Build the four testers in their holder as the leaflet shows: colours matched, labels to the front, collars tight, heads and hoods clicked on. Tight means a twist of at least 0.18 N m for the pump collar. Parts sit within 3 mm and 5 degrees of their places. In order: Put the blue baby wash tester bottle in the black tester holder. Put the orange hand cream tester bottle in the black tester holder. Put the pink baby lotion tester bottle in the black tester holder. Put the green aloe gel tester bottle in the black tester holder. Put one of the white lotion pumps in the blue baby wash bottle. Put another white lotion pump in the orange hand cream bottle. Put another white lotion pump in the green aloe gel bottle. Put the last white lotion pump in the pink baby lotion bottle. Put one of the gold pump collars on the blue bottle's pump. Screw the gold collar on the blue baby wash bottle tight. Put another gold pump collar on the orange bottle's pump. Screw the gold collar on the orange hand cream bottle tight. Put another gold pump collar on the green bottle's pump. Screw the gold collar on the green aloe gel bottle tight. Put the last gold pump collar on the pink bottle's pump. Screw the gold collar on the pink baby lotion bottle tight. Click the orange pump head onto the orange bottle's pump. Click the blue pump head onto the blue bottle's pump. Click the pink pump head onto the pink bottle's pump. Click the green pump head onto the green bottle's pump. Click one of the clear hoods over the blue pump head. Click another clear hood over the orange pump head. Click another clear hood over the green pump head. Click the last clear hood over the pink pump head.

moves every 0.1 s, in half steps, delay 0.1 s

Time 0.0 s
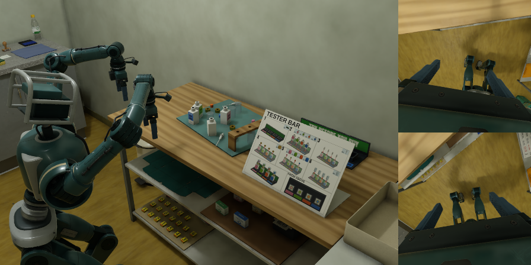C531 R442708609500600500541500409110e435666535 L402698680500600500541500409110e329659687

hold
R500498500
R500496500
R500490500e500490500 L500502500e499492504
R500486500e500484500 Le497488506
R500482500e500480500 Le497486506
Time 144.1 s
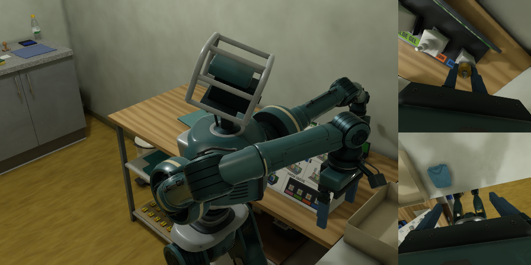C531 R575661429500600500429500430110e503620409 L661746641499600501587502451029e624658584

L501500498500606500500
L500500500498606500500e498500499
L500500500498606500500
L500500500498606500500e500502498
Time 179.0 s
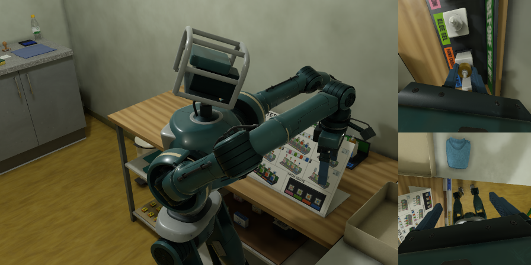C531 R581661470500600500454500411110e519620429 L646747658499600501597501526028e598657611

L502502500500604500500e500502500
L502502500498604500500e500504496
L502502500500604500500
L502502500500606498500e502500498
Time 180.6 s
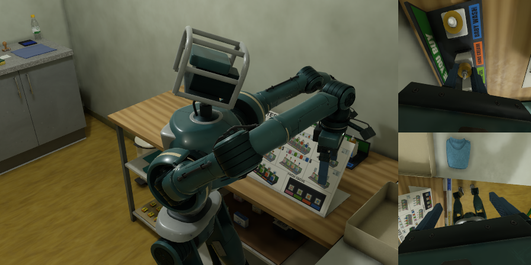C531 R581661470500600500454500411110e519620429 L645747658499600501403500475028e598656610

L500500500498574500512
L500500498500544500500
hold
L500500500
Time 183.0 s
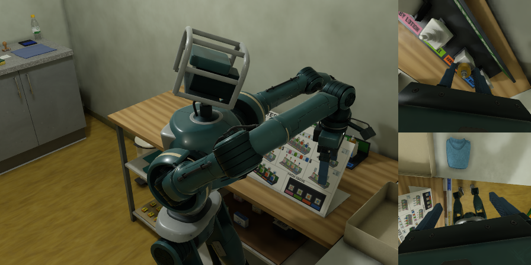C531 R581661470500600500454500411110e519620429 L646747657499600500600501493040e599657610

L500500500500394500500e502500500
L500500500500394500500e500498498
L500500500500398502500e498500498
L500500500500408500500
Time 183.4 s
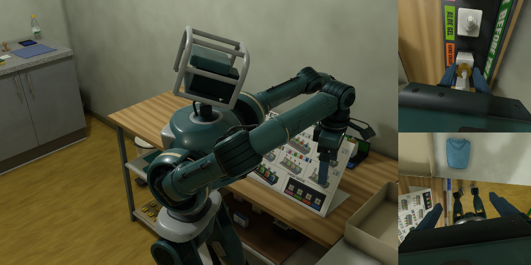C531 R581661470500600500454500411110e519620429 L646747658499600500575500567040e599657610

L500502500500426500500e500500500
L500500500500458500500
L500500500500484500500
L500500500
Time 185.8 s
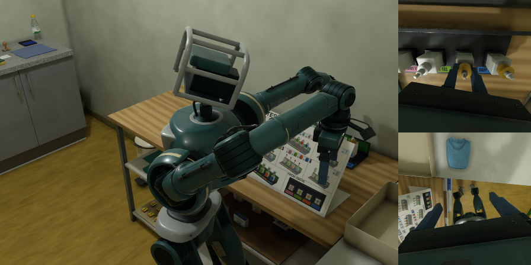C531 R581661470500600500454500411110e519620429 L645747658499600501545501411029e598657611

L502500500500604500500e498500502
L500500500498606498500e500500500
L500500500500604498500
L500500498500606500500e500498500
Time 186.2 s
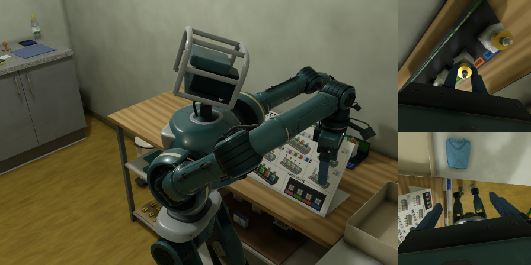C531 R581662470500600500454500411110e519620429 L645747658499600501467501405029e598657611

L500500500500604500500e502500496
L500500500500606500500e500500500
L500500500500606500500e498500502
L500500500500604500500e500500498
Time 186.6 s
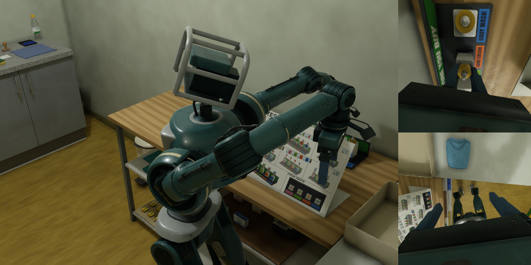C531 R581662470500600500454500411110e519620429 L646747658499600501415500447028e598657611

L500500500500596498500e502498500
L500500500500578498500
L500500500500546500500
hold
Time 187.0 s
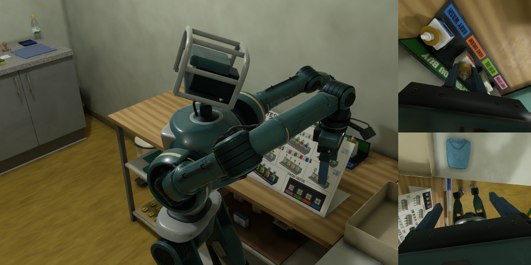C531 R581661470500600500454500411110e519620429 L645747658500600501401499517029e598656611

hold
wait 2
L500500500500498500500
L500500500500492500511
hold
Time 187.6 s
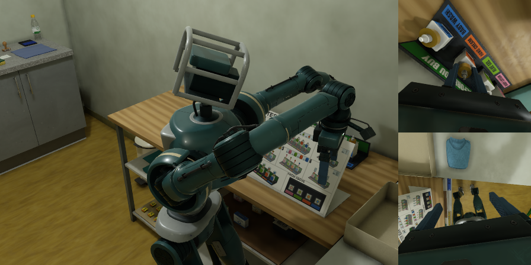C531 R581661470500600500454500411110e519620429 L645747658499600501402499518029e598656611

hold
hold
hold
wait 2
L500480500
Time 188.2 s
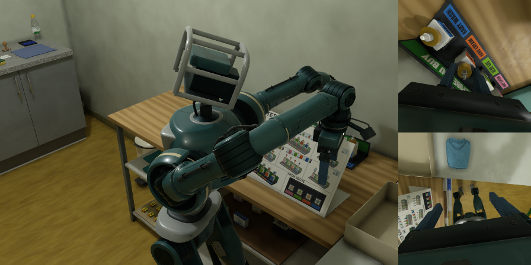C531 R581661470500600500454500411110e519620429 L645747658499600501401499516040e598656611

L498458502498496500504
L488440505498482500500
L471432512496462500500
L438438527494440499500e483444491
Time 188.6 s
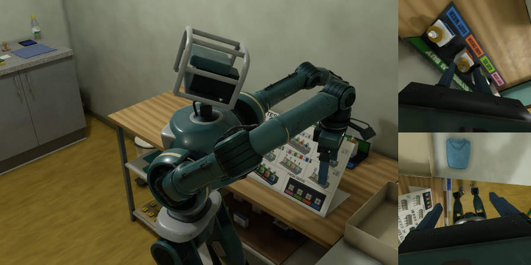C531 R581661470500600500454500411110e519620429 L644740658500600500400500510044e597651610

L406452540492422499500e480448494
L394472547492412499500
L394490547492410497500
L398504547494410497500
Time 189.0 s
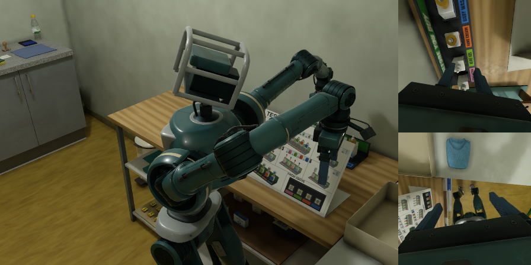C531 R581661470500600500454500411110e519620429 L630729665502600496407500464044e592639610

L404508544494410496500
L408510542495410494500
L408510542497410494500
L408512544499410494500
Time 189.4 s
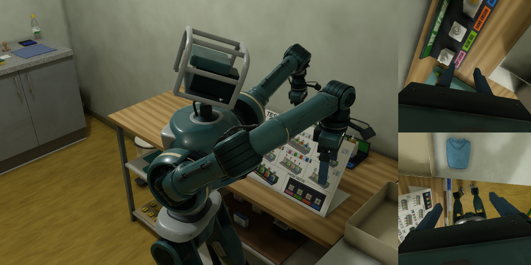C531 R581661470500600500454500411110e519620429 L605730676511599496459500409044e586636616

L410512545501410492500
L410512547501412492500e490512519
L406512548503410494500
L401512550504410494500
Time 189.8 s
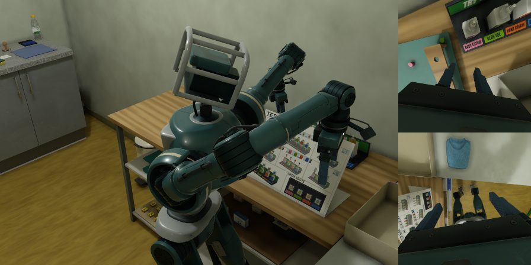C531 R581661470500600500454500411110e519620429 L585732686517598505526501403044e582637621

L399512550507412493500
L391516551506410495500
L385524554508410497500
L381536556510416497500
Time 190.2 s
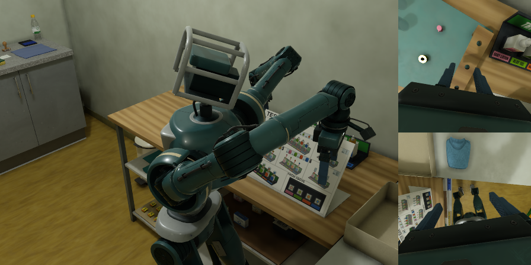C531 R581661470500600500454500411110e519620429 L563735697513597520582501443044e580642627

L381548554510426497500
L400562546508454499500
L425574536506482501500
L456570520506496501500
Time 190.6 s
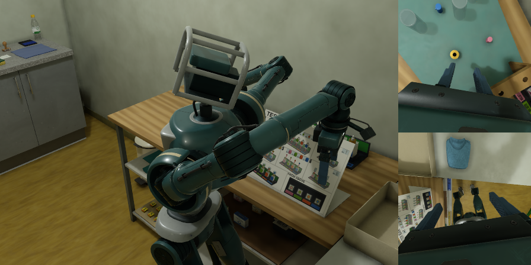C531 R581661470500600500454500411110e519620429 L538745709502595531600501491044e573656637

L481554508
L498530502
hold
L500502500
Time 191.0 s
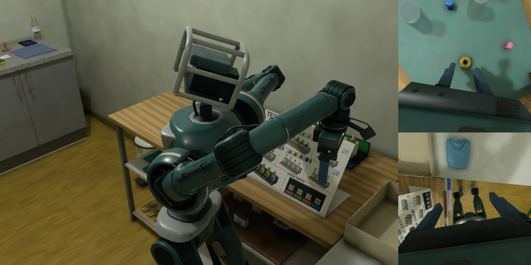C531 R581661470500600500454500411110e519620429 L532757712501594534600501493044e569666641

hold
hold
hold
L503518510502502500500
L504536518
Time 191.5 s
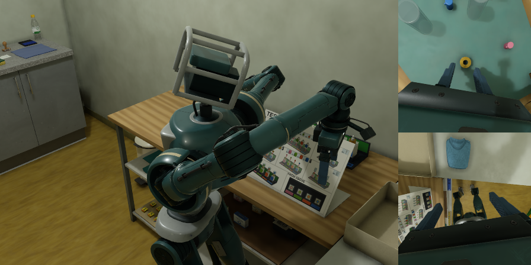C531 R581661470500600500454500411110e519620429 L532757712501594534600501493044e569666641

L502540518500502502500
L501530512
L501520506500500500500
L500512504
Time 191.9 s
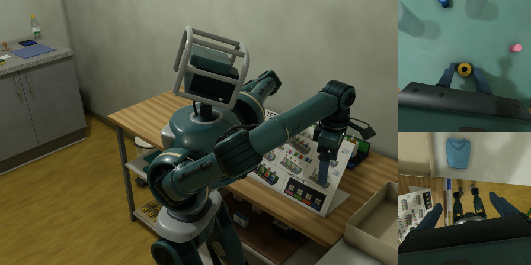C531 R581661470500600500454500411110e519620429 L533765716501594534600502492044e566672643

L500506504
hold
hold
L500500500500500500460
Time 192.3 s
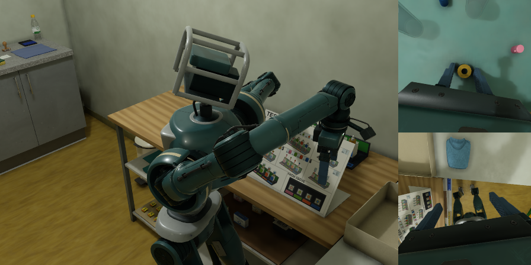C531 R581661470500600500454500411110e519620429 L533766716501594534600502492044e565673643

L500500500500500500460
L500500500500500500460
hold
hold
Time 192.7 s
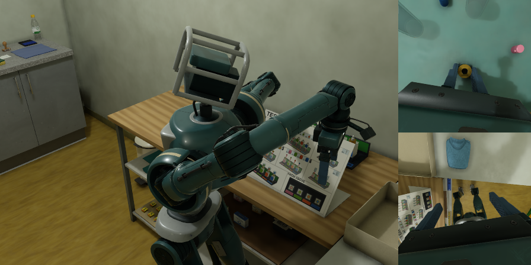C531 R581661470500600500454500411110e519620429 L533766716501594534600502492029e565673643

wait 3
L500480500
L500458500
L506438497500506500500
L517426493500514500500
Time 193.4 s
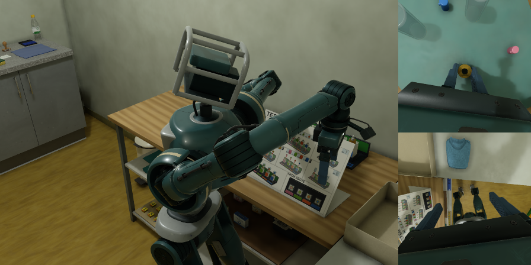C531 R581661470500600500454500411110e519620429 L533761716501594534600502492029e566671643

L542412483500520500500
L571406472498526500500
L598420460498532500500
L612442453498536500500
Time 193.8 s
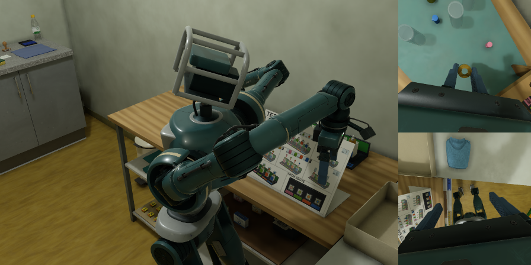C531 R581661470500600500454500411110e519620429 L542743713506594534597502478029e573657637

L623462450498540500500
L629476447498542500500
L629484447500542500500
L629488447500542500500
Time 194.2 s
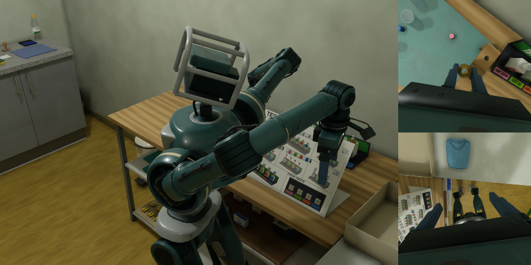C531 R581661470500600500454500411110e519620429 L568734702515594530587502450029e581641625

L629490447498540500500
L629492445498540500500
L629492445498538500500e528492458
L627492447500536498500e529500460
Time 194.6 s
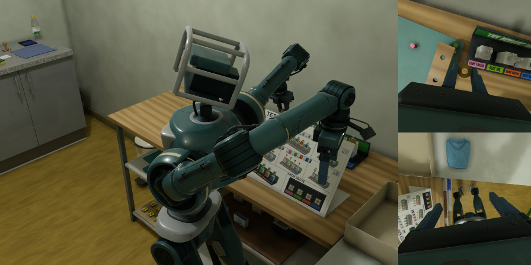C531 R581661470500600500454500411110e519620429 L592732691522594525570502429029e586635615

L621498448500532498500
L613502451500528500500
L590512461498522500500
L564522473498514498500e504514504
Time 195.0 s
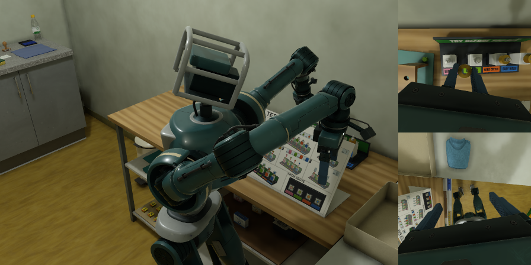C531 R581661470500600500454500411110e519620429 L622731678528594517548502412029e592637607

L533532487500506498500e496512518
L510536497
L500538500
L498534500
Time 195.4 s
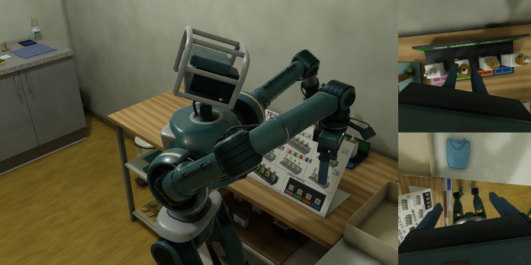C531 R581661470500600500454500411110e519620429 L631736674530594515542501409029e593640609

L498520500
hold
hold
hold
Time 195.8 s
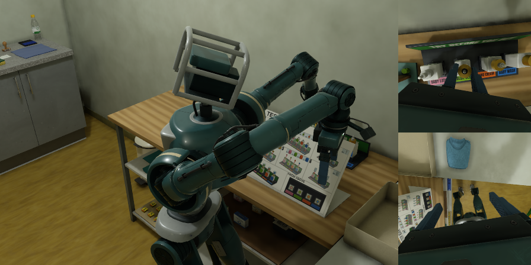C531 R581661470500600500454500411110e519620429 L631742674530594515542501409029e593642611

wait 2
L500502500
hold
L500504500
L500504500
L500506502
